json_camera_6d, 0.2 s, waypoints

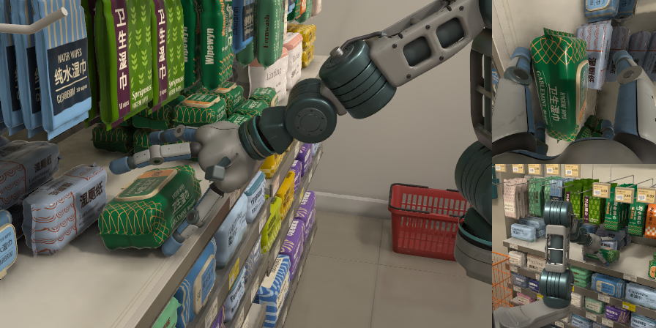R -125 36 937, -82 42 39, -17 -83 52, 160, tips 0 -100 155, 93 0 158, 0 94 158, -98 0 157. Camera 443, 3 -93 -36
{"arm": {"position": [-0.125, 0.036, 0.937], "rotation": [-0.544, -0.361, -0.758, -0.174, -0.835, 0.523], "gripper": 0.160, "thumb": [0.000, -0.100, 0.155], "index": [0.093, 0.000, 0.158], "middle": [0.000, 0.094, 0.158], "ring": [-0.098, 0.000, 0.157]}}

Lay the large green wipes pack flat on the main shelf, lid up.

{"arm": {"position": [-0.113, 0.046, 0.938], "rotation": [-0.552, -0.354, -0.755, -0.183, -0.832, 0.524], "gripper": 0.160, "thumb": [0.000, -0.103, 0.153], "index": [0.093, 0.000, 0.158], "middle": [0.000, 0.094, 0.158], "ring": [-0.108, 0.000, 0.150]}}
